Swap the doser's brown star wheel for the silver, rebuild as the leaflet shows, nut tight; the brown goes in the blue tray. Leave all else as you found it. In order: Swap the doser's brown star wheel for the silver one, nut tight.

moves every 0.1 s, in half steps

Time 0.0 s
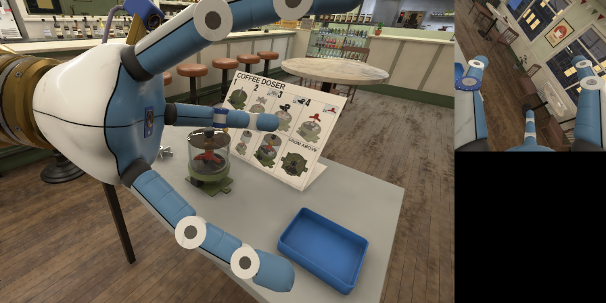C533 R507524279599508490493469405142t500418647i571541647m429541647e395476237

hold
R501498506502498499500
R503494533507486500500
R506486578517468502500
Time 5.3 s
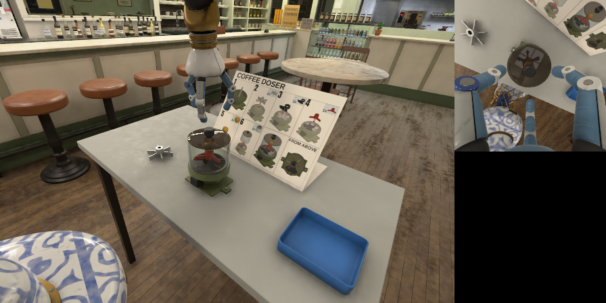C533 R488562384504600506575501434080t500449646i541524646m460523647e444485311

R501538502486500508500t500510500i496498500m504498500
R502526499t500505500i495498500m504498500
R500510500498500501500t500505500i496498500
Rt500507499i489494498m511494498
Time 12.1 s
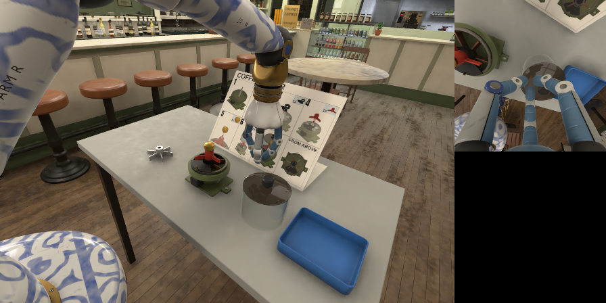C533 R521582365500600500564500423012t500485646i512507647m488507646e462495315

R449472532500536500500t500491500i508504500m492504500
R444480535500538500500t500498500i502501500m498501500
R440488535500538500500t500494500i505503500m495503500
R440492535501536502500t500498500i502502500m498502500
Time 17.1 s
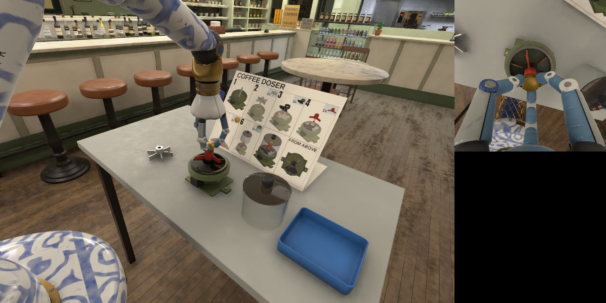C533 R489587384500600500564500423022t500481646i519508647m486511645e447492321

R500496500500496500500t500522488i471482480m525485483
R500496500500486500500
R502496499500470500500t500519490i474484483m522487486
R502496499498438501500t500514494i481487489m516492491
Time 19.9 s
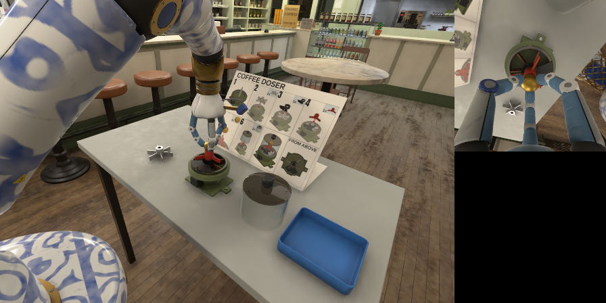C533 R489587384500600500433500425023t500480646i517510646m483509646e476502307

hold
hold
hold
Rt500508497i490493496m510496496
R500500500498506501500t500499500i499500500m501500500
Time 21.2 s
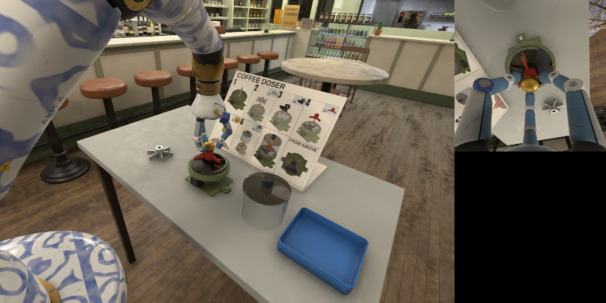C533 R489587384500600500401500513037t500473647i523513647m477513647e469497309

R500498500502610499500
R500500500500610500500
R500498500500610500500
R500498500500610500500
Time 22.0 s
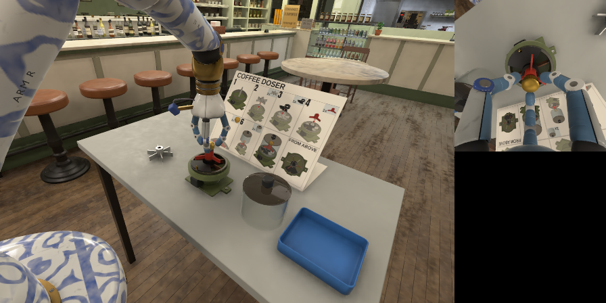C533 R489587384500600500521500598037t500473647i523514647m477513647e459493315

R500498500500610500500
R500498500500610500500
R500498500502610499500
R499498498503610501500
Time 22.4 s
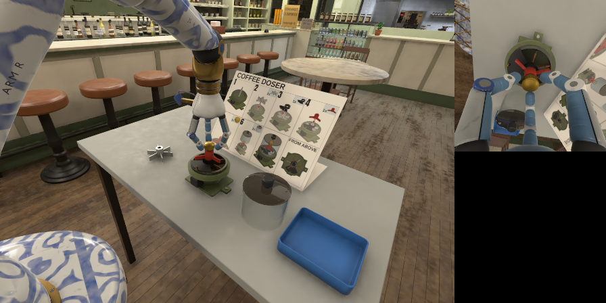C533 R489587384500600500586500551037t500473647i523514647m477513647e454492317

R499500498503610501500
R500500500500610500500
R500500500500610500500e487500510
R500500500502610499500
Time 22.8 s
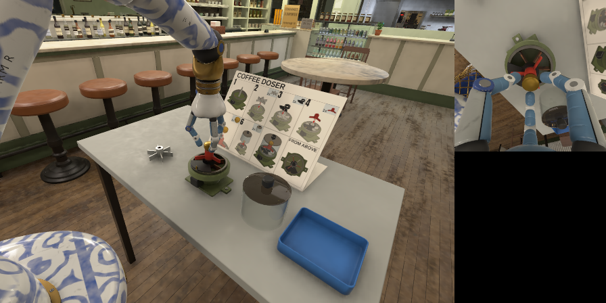C533 R489587384500600500598500482037t500473647i523514647m477513647e450492320

R500498500502610499500
R500498500502610499500
R500500500503610501500
R500500500503610501500i500499500m501500500
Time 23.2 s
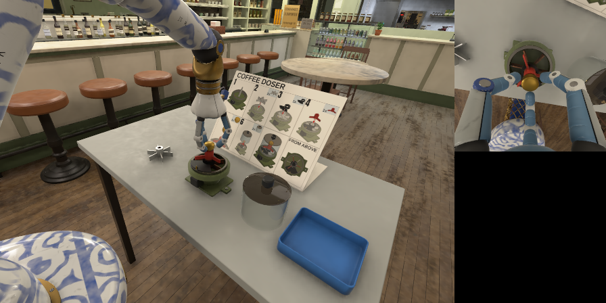C533 R489587384500600500545500411037t500473647i523514647m477513647e446492322

R500500500500604500500t500504499i495497498m505497498
R500500500500590500500t500502500i498499500m502499500
R500500500500552500500t500505500i496498500m504498500
R499498498500514500500
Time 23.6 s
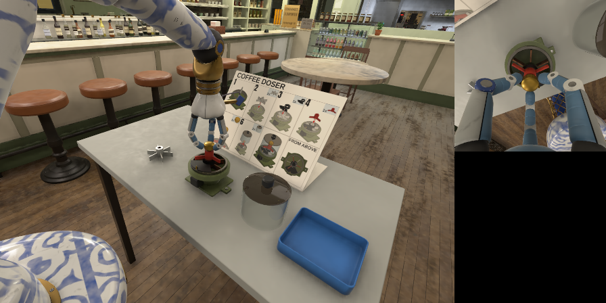C533 R489587384500600500485500401031t500476646i521512646m480512646e443493324

R500498500500488500500t500505500i496498500m504498500
R500500500500470500500t500499500i496498500m504498500
R500500500500438500500t500499500i499499500m499500500
R499500498499408498500t500507498i494495497m507496497
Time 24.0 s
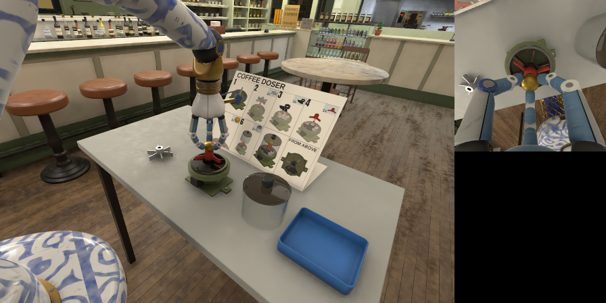C533 R489587384500600500509500400027t500477647i518512647m481510647e444492323

R500500500499394498500t500513495i487491493m514492493
R500500500498392501500t500517492i482488489m519490489
R500498500498390501500t500515493m518490490
R500498500500390500500
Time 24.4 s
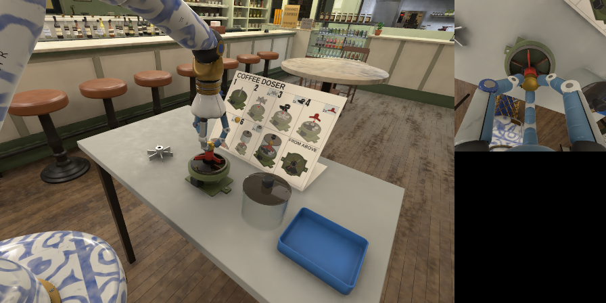C533 R489587384500600500577500437023t500480646i516512646m483509646e448492321

R500498500500390500500i484486490
R500498500497390499500
R500498500497390499500
R500498500500392500500
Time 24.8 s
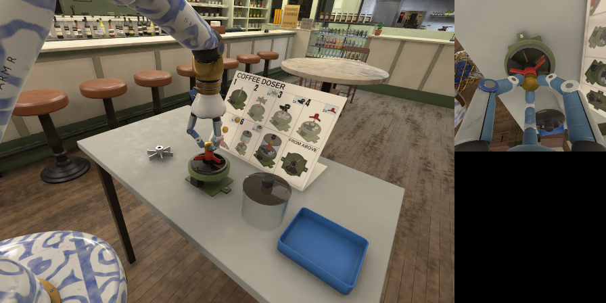C533 R489587384500600500599500513023t500480646i516512646m483509646e452492318

R500498500500392500500
R497498499498390501500e526504485
R497498499497390499500
R499498498498390501500
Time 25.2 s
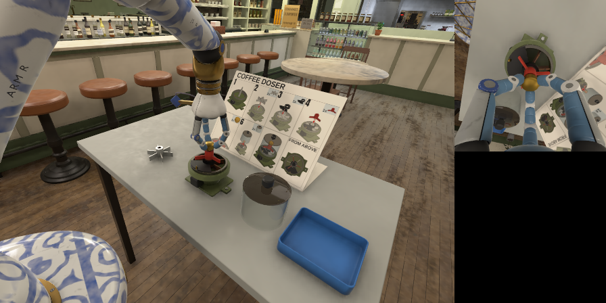C533 R489587384500600500559500581023t500480646i516512646m483509646e457493315

R497500499498390501500
R499500498498390501500
R499500498499390498500
R499500498499392498500i485485490m518491490
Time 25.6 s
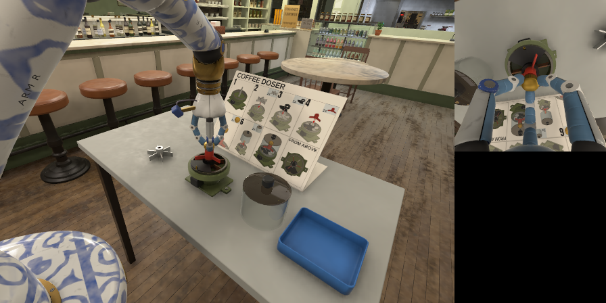C533 R489587384500600500491500600023t500480646i516512646m483509646e461494313

R498500497498392501500
R499500498498390501500
R498500497497390499500
R498500497497390499500
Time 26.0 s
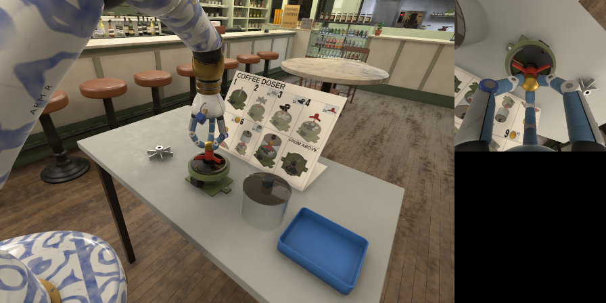C533 R489587384500600500416500554023t500480646i516512646m483509646e466496311

R499500498498390501500
R501500497498390501500t500515493i486485491m518492490e531516486
R501500497497390499500
R501502497499392498500
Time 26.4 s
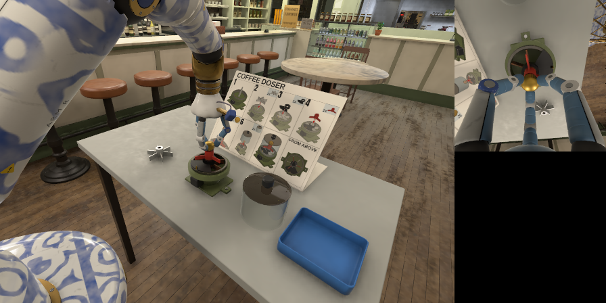C533 R489586384500600500403500475023t500480646i516512646m484510646e472499309

R501502497500392500500
R501502497498398501500
R501500497498436501500
R502500499500476500500
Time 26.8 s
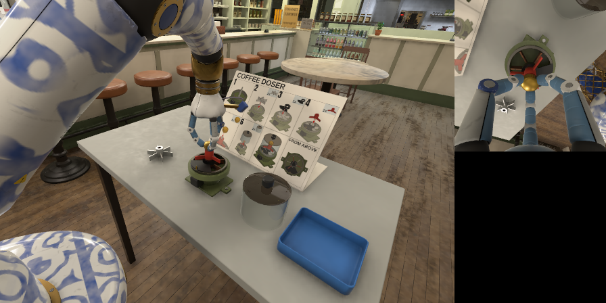C533 R489586384500600500440500420023t500479646i517511646m484510645e476501307

hold
hold
R502502499500504500500t500512495i488490493m512493494
R502502499500508500500t500504498i496496498m504498498
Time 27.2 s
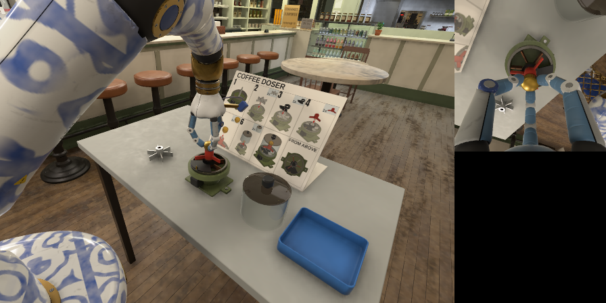C533 R489586384500600500441500419023t500479646i517511646m484510645e476501306

R502500499500518500500t500499500i501500500m499500500
R502502499500534500500t500499500i501501500m499500500
R502502499500564500500t500498500i501501500m499500500
R500500500500594500500t500498500i502501500m499500500
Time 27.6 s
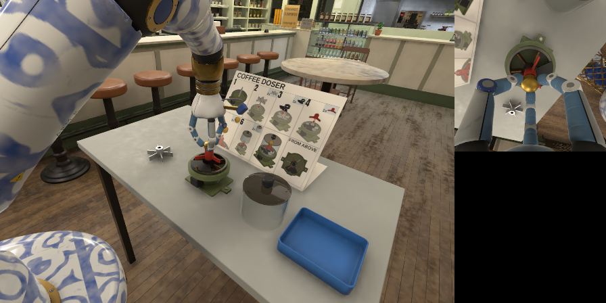C533 R489587384500600500422500437028t500477647i518512646m482511646e474500307

R500498500501608502500t500496500i503502500m497501500
R500498500503610501500t500497500m497501499
R502498499502610499500i502501500m498501499
R500498500500610500500i502500500m498501500
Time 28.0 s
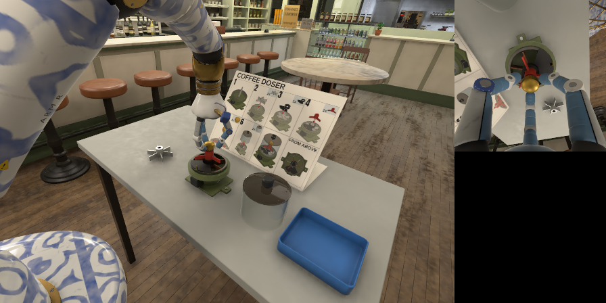C533 R489587384500600500401500513034t500474647i521514646m479512645e469497310

R500498500500610500500
R500500500502610499500i502500500m498501501e482492508
R500498500502612499500
R500500500501610502500
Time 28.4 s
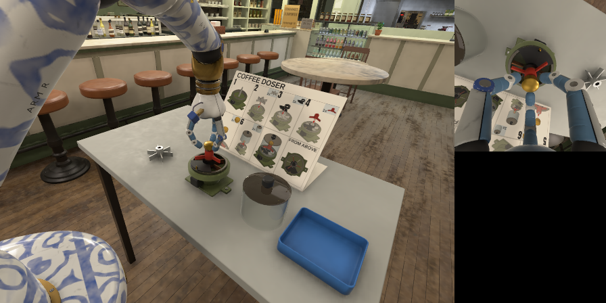C533 R489586384501600500443500582036t500474647i523514646m477513646e464495312

R500500500501610502500
R500498500502610499500
R499498498502610499500
R499500498503610501500t500499500
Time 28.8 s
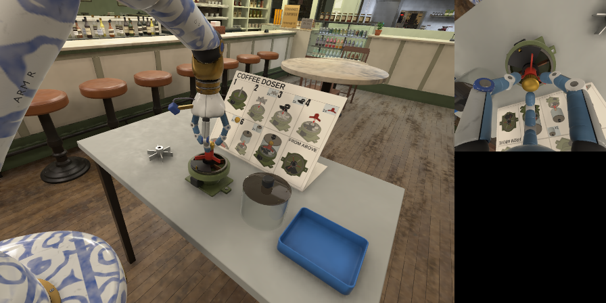C533 R489586384500600500521500598037t500474647i523514646m477513646e459493314

R502500499503610501500
R500498500500610500500
R500498500500610500500
R500498500503610501500
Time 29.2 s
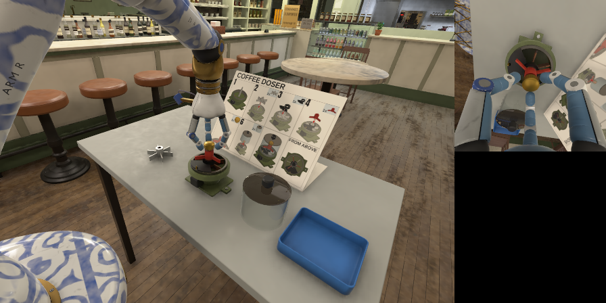C533 R489586384500600500580500560037t500473647i523514646m477513646e455492317

R500498500503610501500
R500500500500610500500
R500500500500610500500
R502500499502610499500
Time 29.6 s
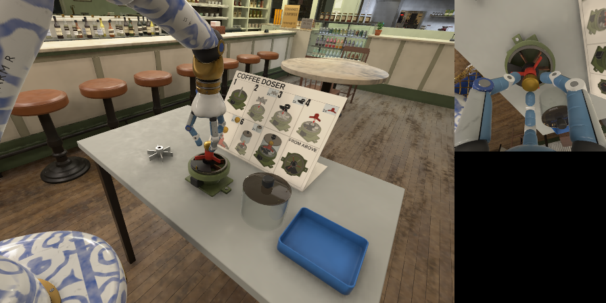C533 R489587384500600500596500472038t500473647i523514646m477513646e450492320

R499498498502610499500
R500498500502610499500
R500500500503610501500
R500500500501608502500t500502500i499499500m501499500
